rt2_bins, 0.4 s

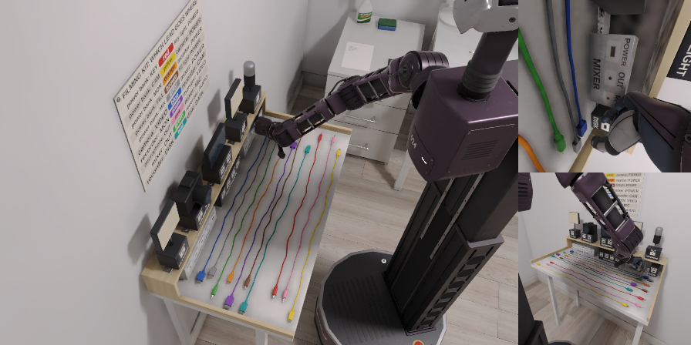R 377 -528 828, -39 -70 -60, 89 -45 -5, 14, tips 13 20 104, 13 58 106, 5 36 62, -8 34 55, -18 33 50. Base. Camera 633 627 2048, -12 -61 -78, -98 19 0

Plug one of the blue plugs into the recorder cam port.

0 130 128 130 127 127 123 209 128 128 128 128 128 128 128 128 128 128 128 128 128 128 128 128 128 128
